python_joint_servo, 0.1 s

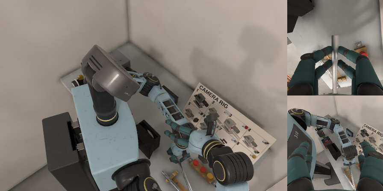R joints 46 59 0 138 128 -81 95, 282 -107 494, 4 84 -53, 96 -18 -22, 112, tips 19 -66 131, 19 66 131, -19 66 131, -19 -66 131. L joints 54 12 -84 102 -121 93 82, 328 -47 88, -6 -4 -100, 100 -8 -5, 8, tips 19 12 130, 19 -12 131, -19 -12 130, -19 12 130. Torso joints 827. Base. Camera 19 -397 1113, 23 58 -78, 93 -36 0
right.servo_j([0.804, 1.034, -0.008, 2.412, 2.237, -1.417, 1.660])
right.gripper.move(0.112)
right.move_thumb(0.019, -0.066, 0.131)
right.move_index(0.019, 0.066, 0.131)
right.move_middle(-0.019, 0.066, 0.131)
right.move_ring(-0.019, -0.066, 0.131)
left.servo_j([0.950, 0.207, -1.462, 1.773, -2.116, 1.619, 1.429])
left.gripper.move(0.008)
left.move_thumb(0.019, 0.012, 0.130)
left.move_index(0.019, -0.012, 0.131)
left.move_middle(-0.019, -0.012, 0.130)
left.move_ring(-0.019, 0.012, 0.130)
torso.move(0.827)
base.move(0.000, 0.000, 0.000)

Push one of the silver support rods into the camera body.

right.servo_j([0.803, 1.035, -0.007, 2.413, 2.238, -1.417, 1.661])
left.servo_j([1.038, 0.348, -1.424, 1.906, -1.992, 1.639, 1.085])
left.gripper.move(0.000)
left.move_thumb(0.019, -0.015, 0.115)
left.move_index(0.019, 0.027, 0.101)
left.move_middle(-0.019, 0.027, 0.101)
left.move_ring(-0.019, -0.027, 0.101)
